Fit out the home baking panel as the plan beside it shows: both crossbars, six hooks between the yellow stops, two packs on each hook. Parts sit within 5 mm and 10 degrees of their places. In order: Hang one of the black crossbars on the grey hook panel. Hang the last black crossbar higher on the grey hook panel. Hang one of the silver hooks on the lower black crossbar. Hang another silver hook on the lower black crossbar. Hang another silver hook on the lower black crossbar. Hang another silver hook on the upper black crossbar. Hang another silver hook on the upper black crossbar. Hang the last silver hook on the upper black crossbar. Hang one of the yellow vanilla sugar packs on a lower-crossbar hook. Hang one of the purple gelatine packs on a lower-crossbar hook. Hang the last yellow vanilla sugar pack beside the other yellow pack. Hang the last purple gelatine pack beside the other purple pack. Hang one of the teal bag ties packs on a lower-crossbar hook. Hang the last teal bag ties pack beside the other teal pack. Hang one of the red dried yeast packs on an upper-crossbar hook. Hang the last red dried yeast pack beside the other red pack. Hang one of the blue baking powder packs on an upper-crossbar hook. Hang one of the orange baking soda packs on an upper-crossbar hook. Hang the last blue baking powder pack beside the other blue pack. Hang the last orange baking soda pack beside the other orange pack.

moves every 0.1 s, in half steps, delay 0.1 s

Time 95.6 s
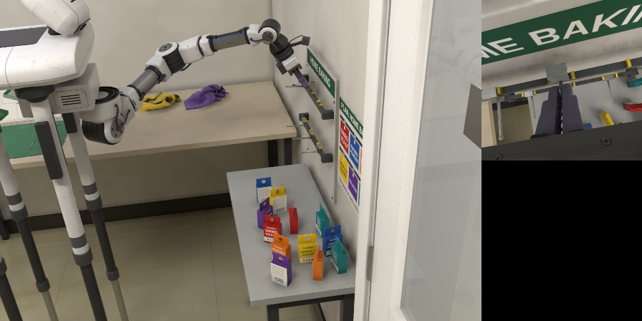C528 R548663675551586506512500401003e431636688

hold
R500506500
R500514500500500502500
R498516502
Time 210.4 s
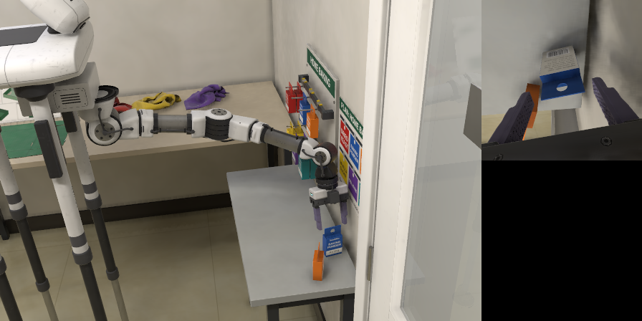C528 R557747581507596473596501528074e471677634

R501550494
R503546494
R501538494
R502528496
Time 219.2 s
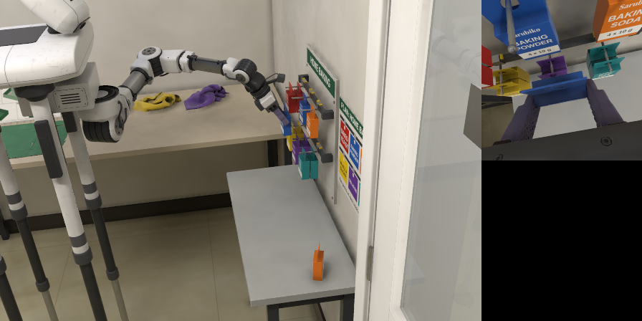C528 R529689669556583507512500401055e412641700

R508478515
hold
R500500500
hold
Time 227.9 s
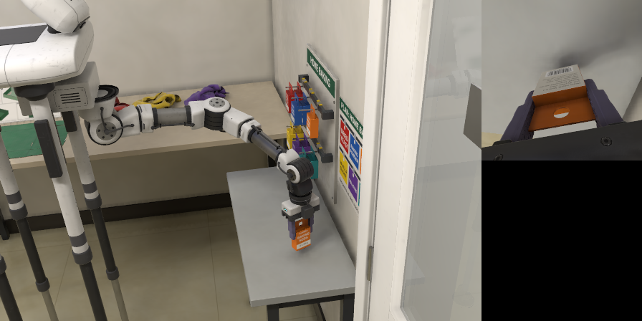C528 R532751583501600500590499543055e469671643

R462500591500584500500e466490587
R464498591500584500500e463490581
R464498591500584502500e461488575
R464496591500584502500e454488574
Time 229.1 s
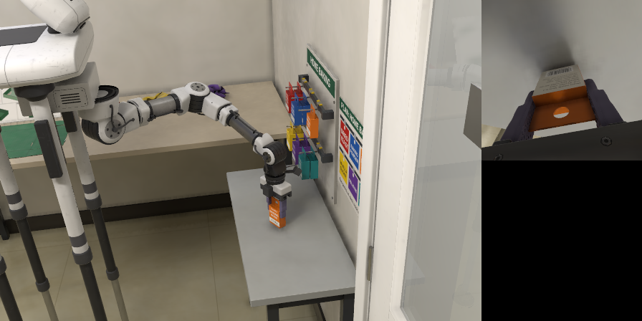C528 R516758621501600500560499420055e450669677

hold
hold
R500500500500500500519
hold
hold
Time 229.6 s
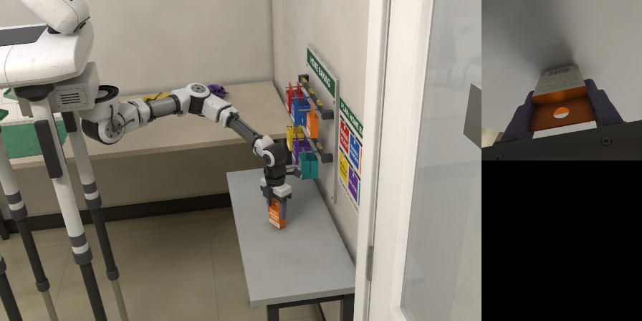C528 R516760621501600500560499420055e450670677

hold
hold
hold
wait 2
R502502502509500489500
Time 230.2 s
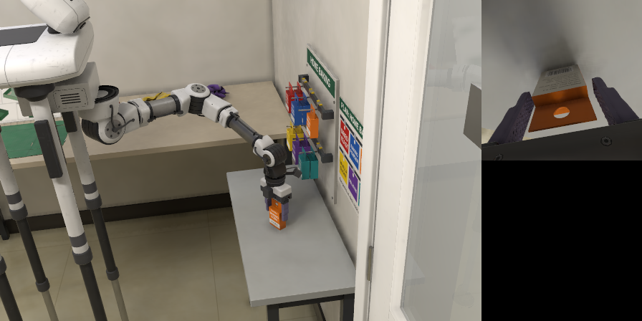C528 R516760621501600500560499420074e450670677

R504502502519500476500
R504500502524500467500
R504500502526500463500
R504498503528500460500
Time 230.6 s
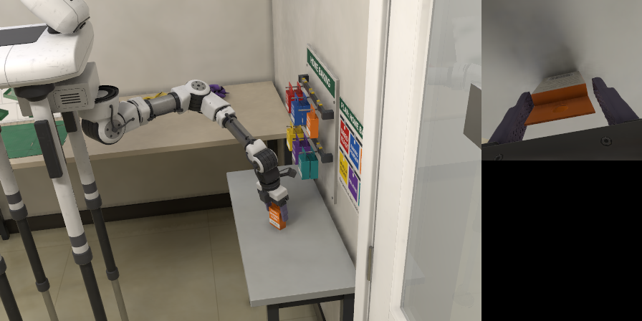C528 R517760622518597513560500420074e451667677

R502498502528500462500
R502496502524500467500e521490477
R504498502521500473479
R502498500512500484500
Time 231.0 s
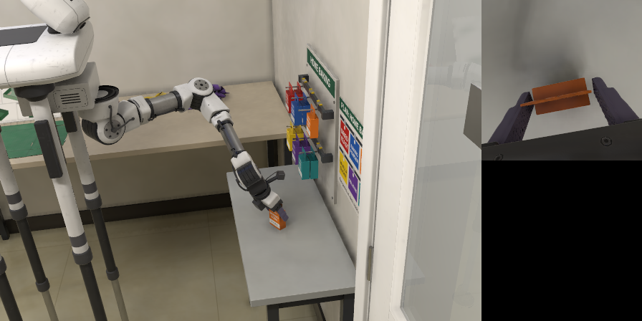C528 R517759622539587529560500420074e454665673

R500500500
hold
R500500500500500500500
R500500500
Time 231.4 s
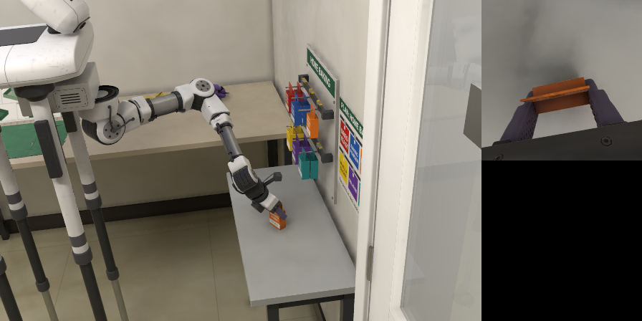C528 R518759622545582534560500420055e455665672

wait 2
R500480500
R502458502500502500500
R509432511500506500500
R514418518500512502500
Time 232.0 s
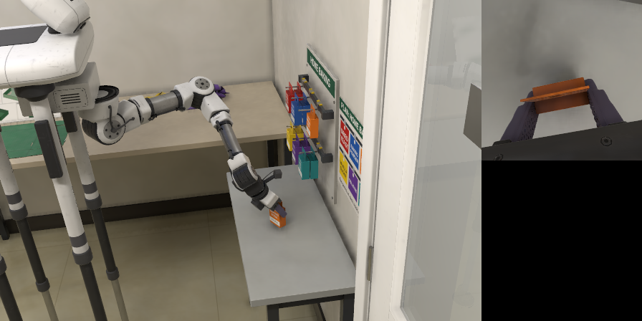C528 R518755622546582534559500420055e454662673

R521408528498516502500e467424528
R524406529498520502500
R526406531498520500500
R526408533500520500500
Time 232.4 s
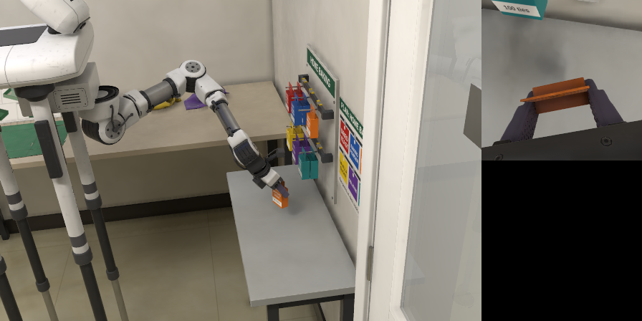C528 R522737627548583528550500414055e448648678

R526406533500520500500
R526406533500522500500e453474532
R526406533500522500500e453482532
R526408533500520500500e457496531
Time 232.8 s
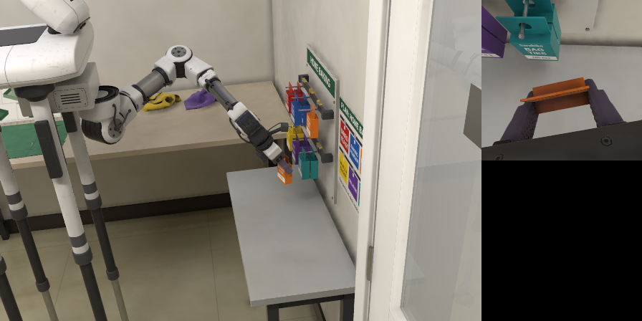C528 R527717634551583521537500407055e438638684

R528406531500520500500e463498527
R526408531500520500500e466494522
R526410531500520498500e471482513
R524418529500518498500e475480509
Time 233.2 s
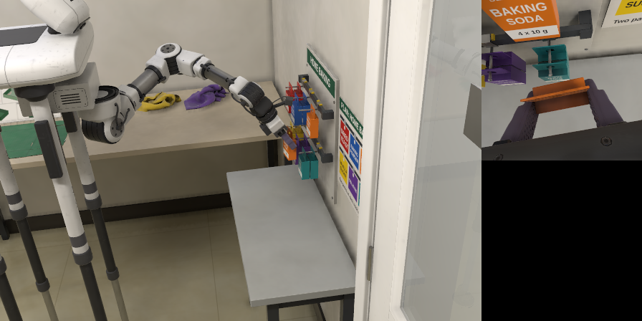C528 R532698641553584513523500403055e430636689

R519436524502514498500
R512456515502510498500
R507478507
hold
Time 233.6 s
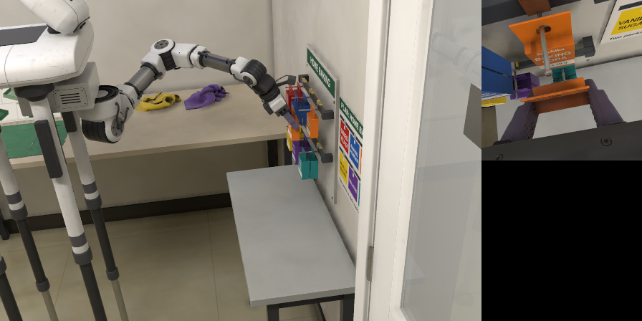C528 R535684645555583507512501401055e426633690

R500500500
hold
hold
hold
R512500501
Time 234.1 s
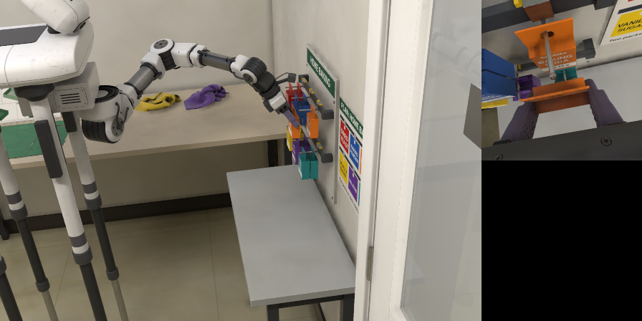C528 R535683646556583507512501401055e426633690

R523500503
R531500504500500498500
R531500504
R529504503
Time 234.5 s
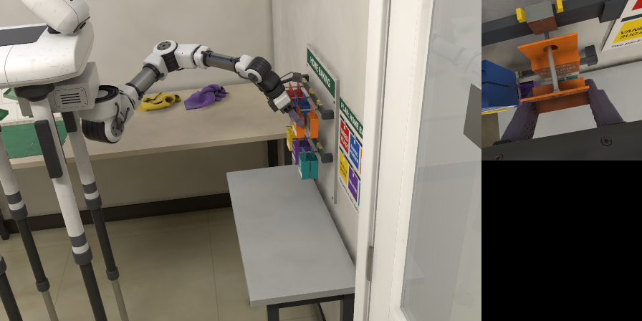C528 R540683647556582507512500401055e429634689

R523508503e515502490
R514506500
R504502500
hold
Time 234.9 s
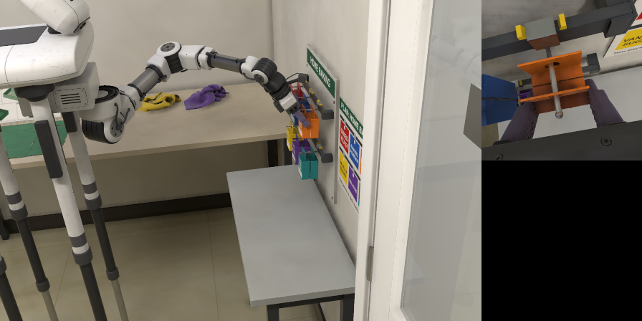C528 R544684647556582507512500401055e432635688

hold
R500500502500500500519
hold
hold
hold
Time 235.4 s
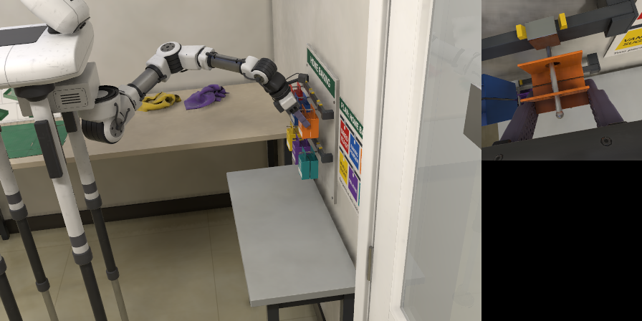C528 R544685647556582507512500401062e432635688

hold
hold
R479496496
R458494499
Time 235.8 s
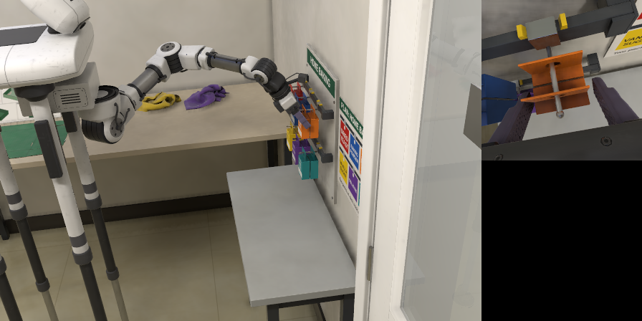C528 R544684647556582507512500401074e432635688

R439498513
R433504530
R434514554e424500539
R439522576e418508540
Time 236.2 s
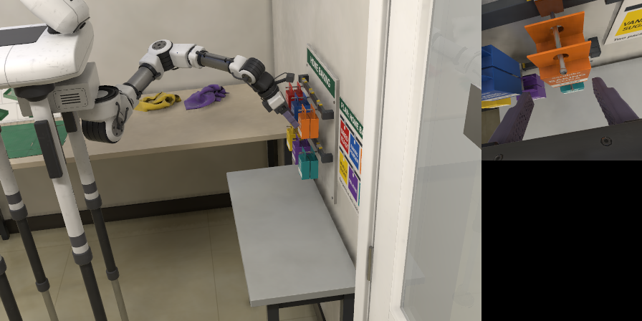C528 R533684650557582507512501401074e422634693

R442528587e416516538
R444528587e416522536
R442528585e417524530
R442528587e418522524
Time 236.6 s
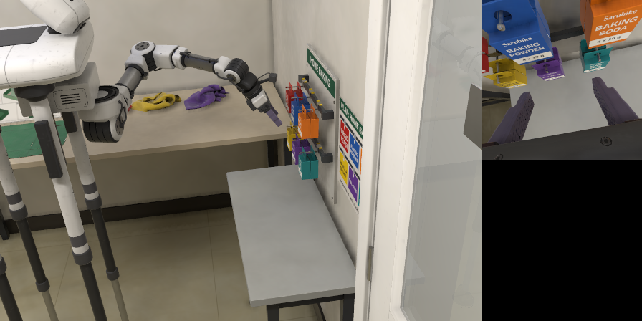C528 R522689664557582507512501401074e405637700

R442530587e418526520
R442528587e419526516
R442528587e421528511
R444526587e424528507
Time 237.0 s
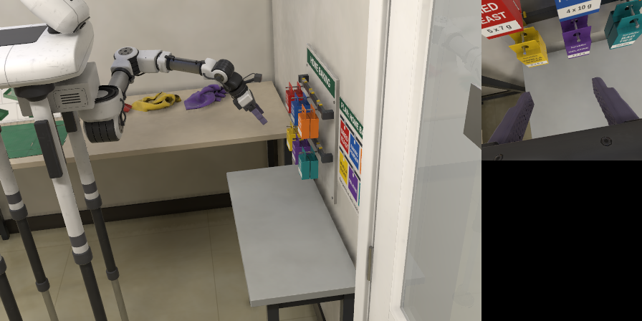C528 R510694682556582507512501401074e387642704

R445526583e430530504
R449524577e436522500
R459520561
R471514544
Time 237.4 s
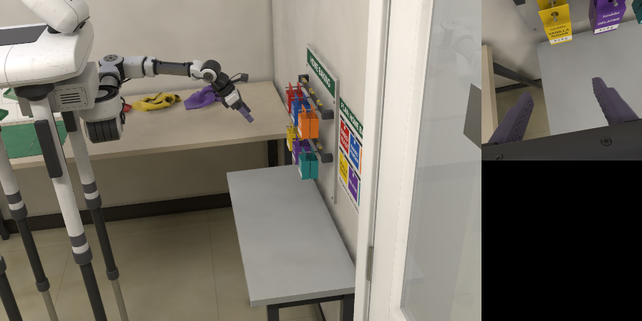C528 R496701701556582507512501401074e373648705

R486506522
hold
hold
hold
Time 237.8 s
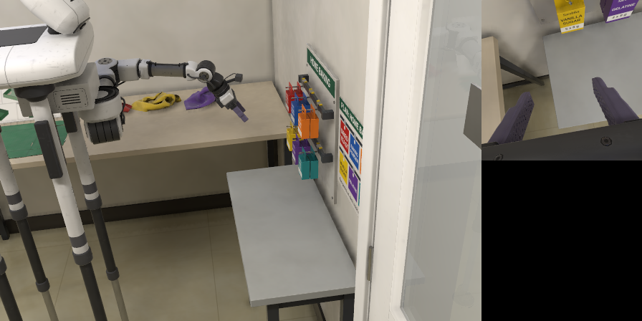C528 R492702707556582507512501401074e368650705

hold
hold
hold
hold
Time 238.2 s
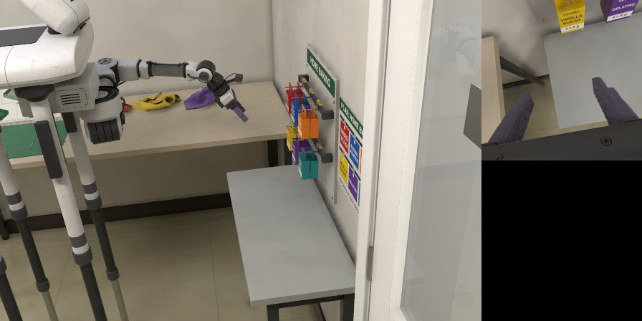C528 R492702707556582507512501401074e368650705

hold
hold
hold
hold
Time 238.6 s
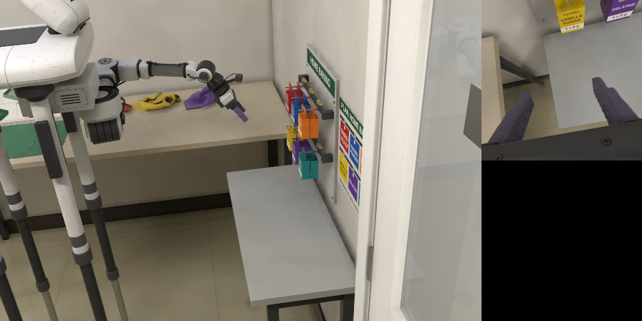C528 R492702707556583507512501401074e368650705

done
